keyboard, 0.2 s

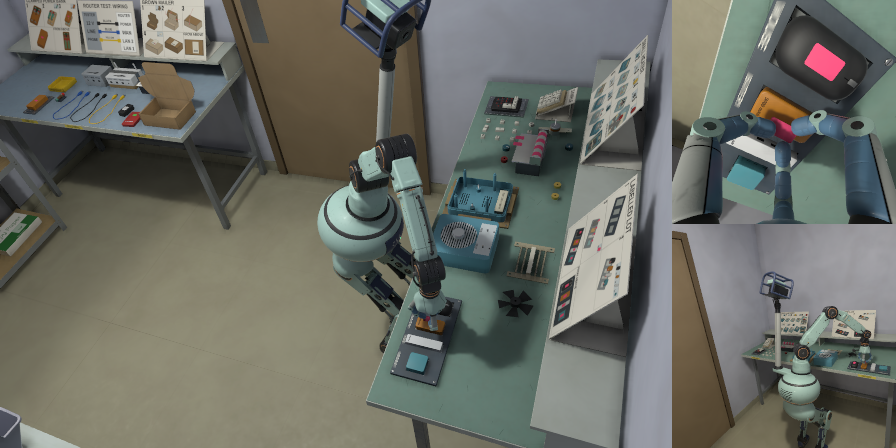R 24 1519 1020, -6 100 2, 92 6 -38, 21, tips 0 -18 131, 17 8 132, -17 8 132. Base. Camera 1569, -13 71 69, 98 18 0

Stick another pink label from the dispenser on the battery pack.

> f3 x15
